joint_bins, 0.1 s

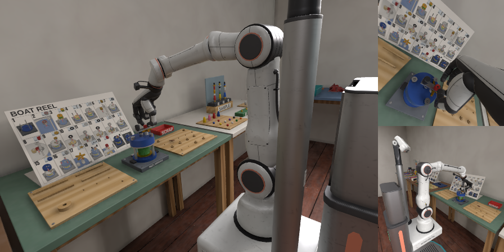R joints 2 -4 105 -12 49 -14, 621 5 149, 0 0 -100, 100 -2 0, 13, tips 21 41 155, 25 89 156, 9 62 105, -14 57 94, -31 56 85. Torso joints 365. Base. Camera -160 534 426, 66 -69 -30, -74 -67 -8

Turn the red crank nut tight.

125 129 127 125 128 132 20 128 128 128 128 128 128 128 128 128 128 128 128 128 128 128 128 128 128 128
